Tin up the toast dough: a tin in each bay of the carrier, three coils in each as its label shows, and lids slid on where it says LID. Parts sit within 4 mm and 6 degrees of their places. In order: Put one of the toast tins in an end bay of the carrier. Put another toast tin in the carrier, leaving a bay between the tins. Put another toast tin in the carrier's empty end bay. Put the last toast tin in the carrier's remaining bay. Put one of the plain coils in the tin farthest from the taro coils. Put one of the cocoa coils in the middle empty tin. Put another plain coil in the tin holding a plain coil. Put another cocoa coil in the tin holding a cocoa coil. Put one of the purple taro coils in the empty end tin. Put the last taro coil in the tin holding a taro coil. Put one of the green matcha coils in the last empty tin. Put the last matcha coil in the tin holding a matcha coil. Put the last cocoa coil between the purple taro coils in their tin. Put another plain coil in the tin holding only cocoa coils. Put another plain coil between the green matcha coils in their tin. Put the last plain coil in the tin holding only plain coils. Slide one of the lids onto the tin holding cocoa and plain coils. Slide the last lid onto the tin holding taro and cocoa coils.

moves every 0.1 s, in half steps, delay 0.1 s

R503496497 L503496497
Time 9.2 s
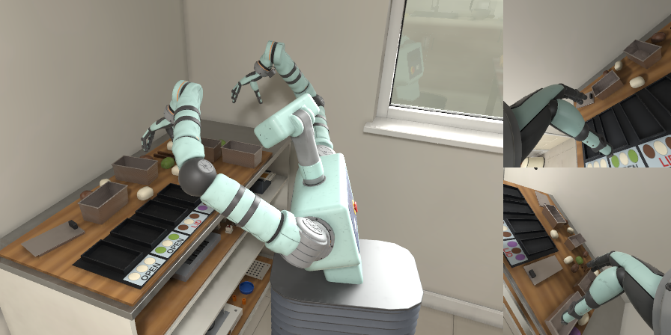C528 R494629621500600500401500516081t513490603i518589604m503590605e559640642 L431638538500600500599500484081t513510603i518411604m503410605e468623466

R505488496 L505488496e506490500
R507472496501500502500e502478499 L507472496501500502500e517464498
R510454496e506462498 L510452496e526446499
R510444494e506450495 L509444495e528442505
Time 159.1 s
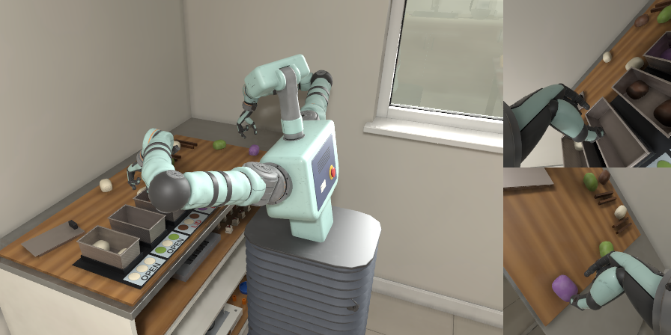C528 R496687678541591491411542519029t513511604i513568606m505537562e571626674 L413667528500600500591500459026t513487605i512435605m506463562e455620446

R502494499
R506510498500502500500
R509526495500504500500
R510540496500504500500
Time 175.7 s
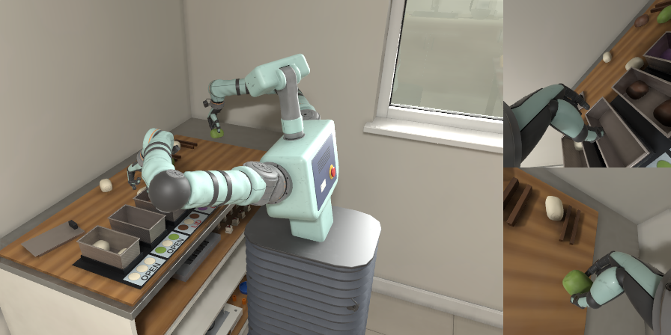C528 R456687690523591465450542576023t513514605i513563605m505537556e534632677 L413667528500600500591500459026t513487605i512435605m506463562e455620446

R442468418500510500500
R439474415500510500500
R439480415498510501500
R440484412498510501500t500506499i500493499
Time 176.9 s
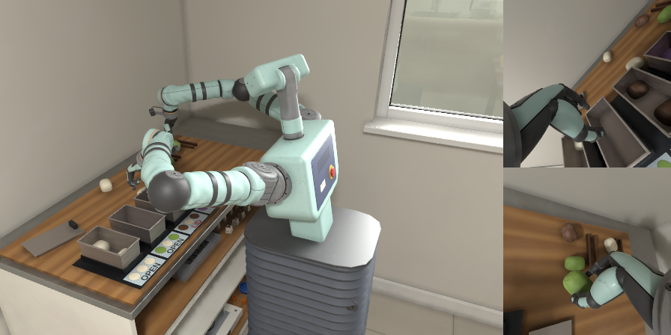C528 R415678634515591460469542585022t513515605i512562605m505537556e492626649 L413667528500600500591500459026t513487605i512435605m506463562e455620446

R472496458
R487496476500502503500
hold
hold
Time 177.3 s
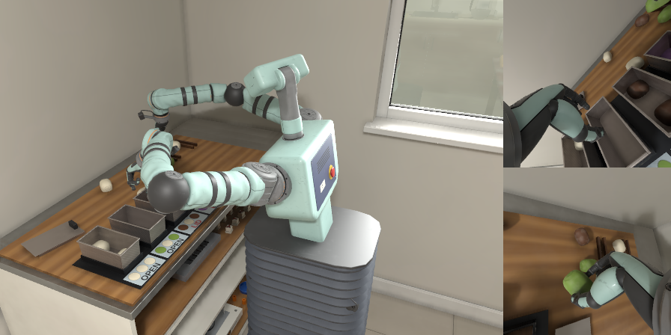C528 R409678626514590460471543586022t513515605i512562605m505537556e485628639 L413667528500600500591500459026t513487605i512435605m506463562e455620446

hold
hold
hold
R505496503
hold
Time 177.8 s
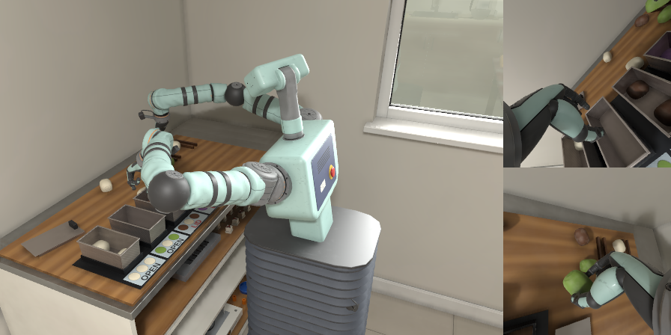C528 R409678626513590459471543586022t513515605i512562605m505537556e485628639 L413667528500600500591500459026t513487605i512435605m506463562e455620446

hold
R504498502
hold
hold
B500499503
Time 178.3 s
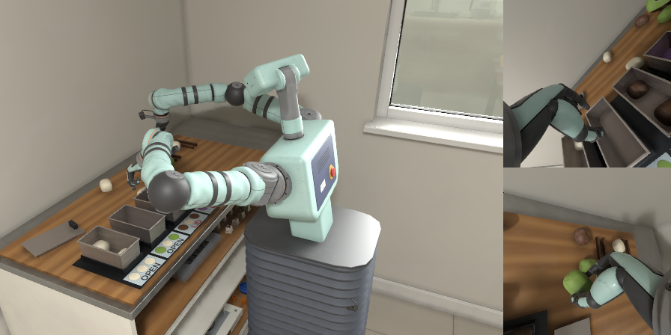C528 R409678627513590459471543586022t513515605i512562605m505537556e485628640 L413667528500600500591500459026t513487605i512435605m506463562e455620446

B498498510
B496496520
B495493531
B494491541
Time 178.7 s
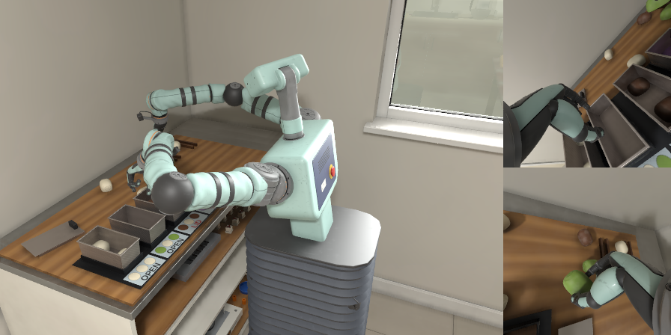C528 R408678623515590460469543585022t513515605i512562605m505537556e483628638 L414667524500600500592500462026t513487605i512435605m506463562e459620443

B492489550
B491487558
B490486565
B489485570
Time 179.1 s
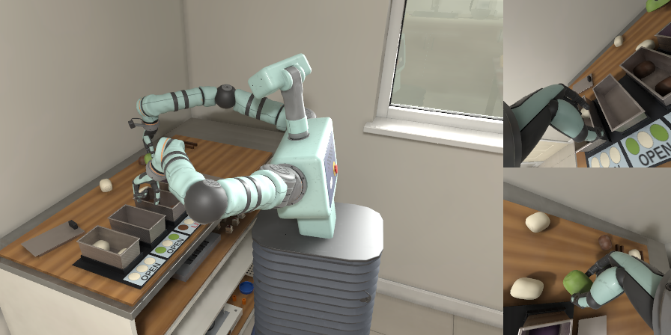C528 R402678605520590463456543579022t513515605i512562605m505537556e474628631 L424667508500600500597500476026t513487605i512435605m506463562e480620435

B489483574
B488482576
B488483577
B488483577
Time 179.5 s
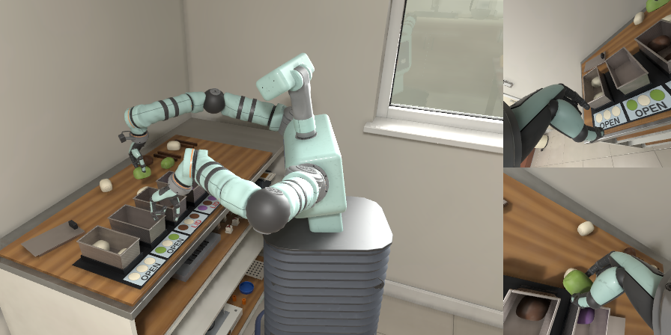C528 R399678576528590468440543567022t513515605i512562605m505537556e464628618 L442667486500600500600500498026t513487605i512435605m506463562e513620428

B489483575
B489484571
B490486565
B491487559
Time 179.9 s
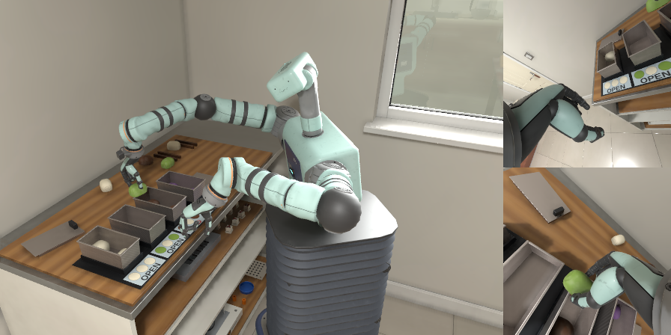C528 R403678546535590475426543552022t513515605i512562605m505537556e456628602 L465667469500600500598500522026t513487605i512435605m506463562e548620428

B492488551
B493490542
B495493533
B497495523
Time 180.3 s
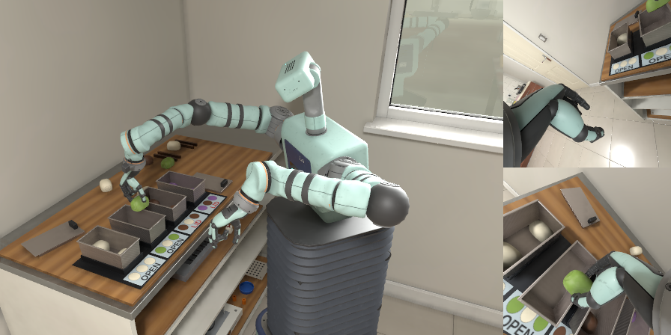C528 R410678527538590481418543539022t513515605i512562605m505537556e453628590 L483667460500600500593500537026t513487605i512435605m506463562e571620434

B498498512
hold
hold
hold
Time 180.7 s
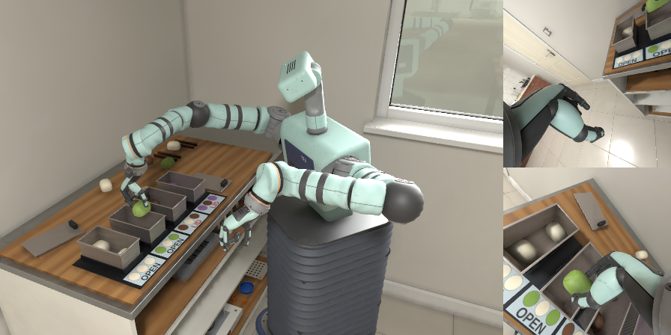C528 R412678521539590483417543535022t513515605i512562605m505537556e452628586 L488667458500600500591500541026t513487605i512435605m506463562e578620435

hold
R499512508
R498530510500502500500
R501548507
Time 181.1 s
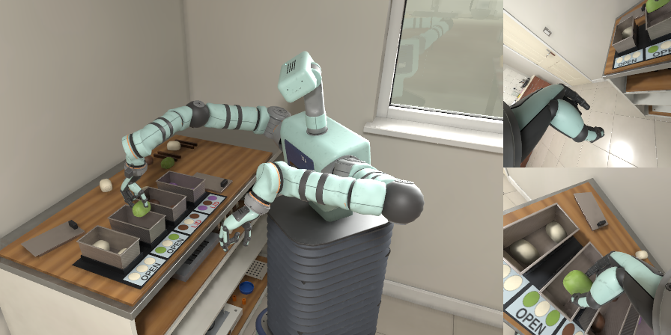C528 R412679522539590483417543535022t513515605i512562605m505537556e452628587 L488667458500600500591500541026t513487605i512435605m506463562e578620435

R507558502
R513560499
R514554498
R513542499
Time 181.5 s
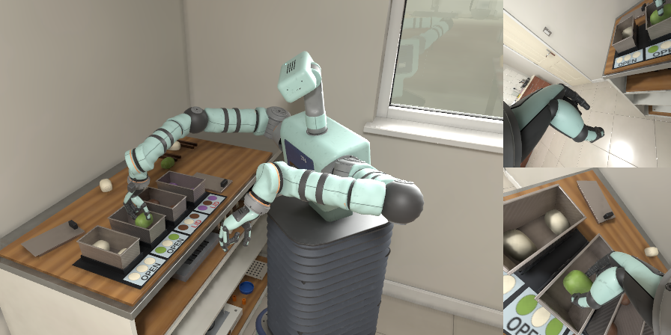C528 R413692522539590483417543536022t513515605i512562605m505537556e451634588 L488667458500600500591500541026t513487605i512435605m506463562e578620435

R511528501t499506499i502494499
R511520498
R511514498
R508506501
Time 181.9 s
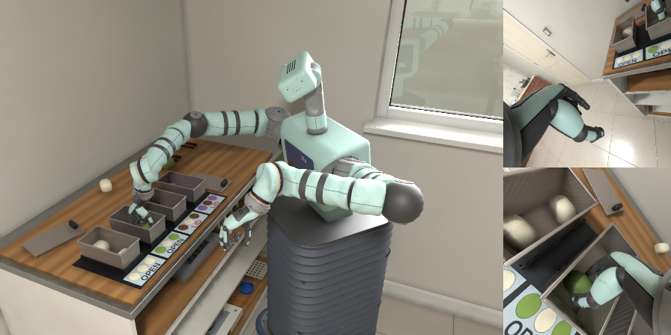C528 R415700521539590483417543536022t512515604i513562605m505537556e450638588 L488667458500600500591500541026t513487605i512435605m506463562e578620435

hold
hold
Rt501504500i500496500
R501492504t500501500i500499500
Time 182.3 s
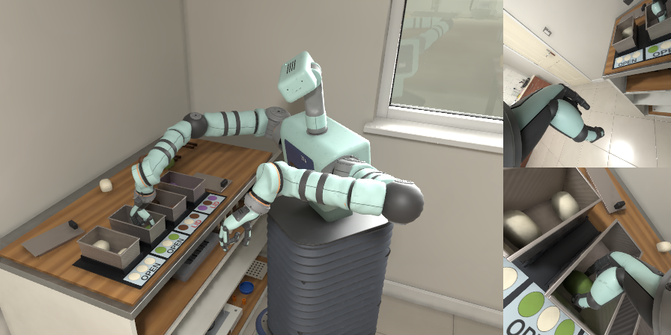C528 R416701521539590483417543536021t511515604i514562605m505537556e450638588 L488667458500600500591500541026t513487605i512435605m506463562e578620435

R503484503t500499500i500501500
R501478502t500499500
R497470505t500498500i500501500
R491462508m500500501
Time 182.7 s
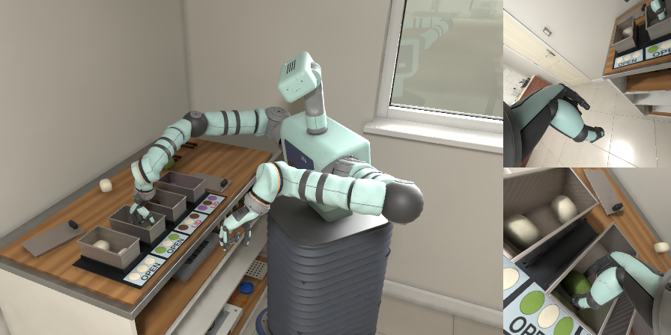C528 R416698520539590483417543536023t512514605i513563605m505537556e450637588 L488667458500600500591500541026t513487605i512435605m506463562e578620435

R485452510501500502500t501499500i500502500m500500504
R482446513m500500505
R486446512500500503500i499501500
R493452514501500504500m500500503
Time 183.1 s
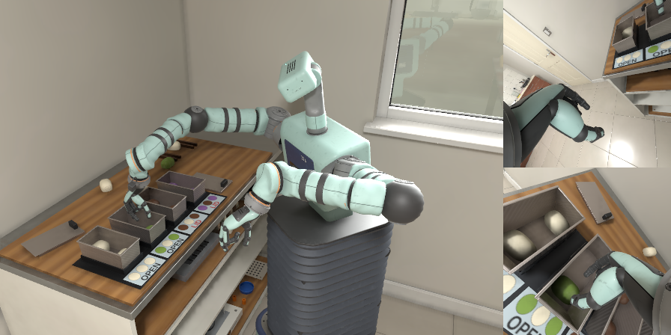C528 R412688522538591483417542536025t512513605i513565605m505536560e451633588 L488667458500600500591500541026t513487605i512435605m506463562e578620435

R501460531504500507500
R503472556505500512500
R503480580506500516500
R503486595507500518500
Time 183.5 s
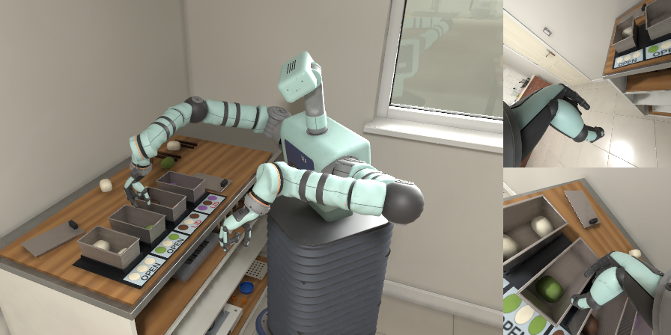C528 R411681531531594486414534537025t512513605i512565605m505536562e450627595 L488667458500600500591500541026t513487605i512435605m506463562e578620435

R504490602507500518500
R504494605507500518500
R504496605507502518500
R504496605507502518500
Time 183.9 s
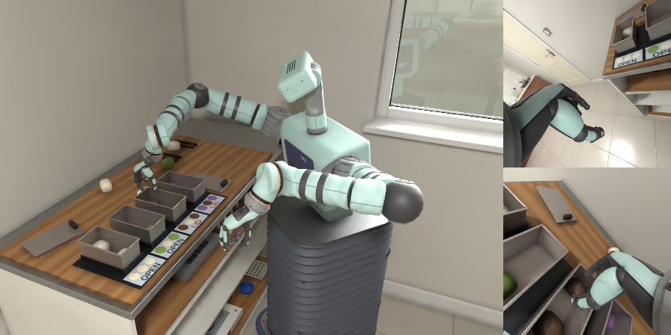C528 R412680553517598490410519539025t512513605i512565605m505536562e450621616 L488667459500600500591500541026t513487605i512435605m506463562e578620435

R505498607507500518500
R505498607509500516500
R502498606509500516500
R502498606509500519500
